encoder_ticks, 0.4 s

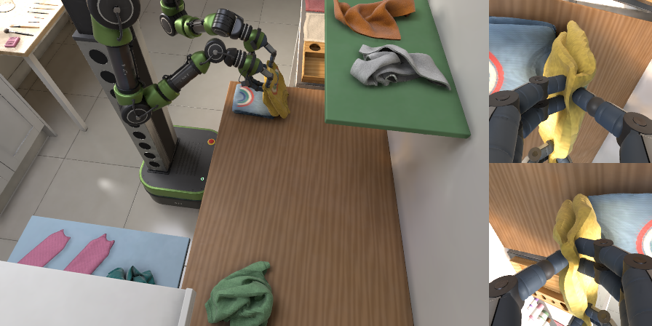R joints -32 -16 134 -36 -56 -137, 470 -65 973, 51 12 -85, -86 11 -50, 4, tips 0 -10 143, 12 12 145, -12 12 145. L joints -36 -14 133 -38 -58 -136, 472 46 973, 51 -12 -85, 86 10 50, 3, tips 0 10 142, 12 -11 145, -12 -10 145. Torso joints 626. Base. Camera 504 -888 1766, -7 51 -86, 99 14 0
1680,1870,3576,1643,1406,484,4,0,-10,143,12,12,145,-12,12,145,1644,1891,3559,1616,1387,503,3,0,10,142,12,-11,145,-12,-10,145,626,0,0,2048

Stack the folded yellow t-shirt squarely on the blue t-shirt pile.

1647,1825,3575,1576,1438,553,0,0,-5,141,12,7,143,-12,7,143,1612,1846,3559,1554,1420,572,0,0,-6,134,12,3,139,-12,5,139,626,0,0,2048
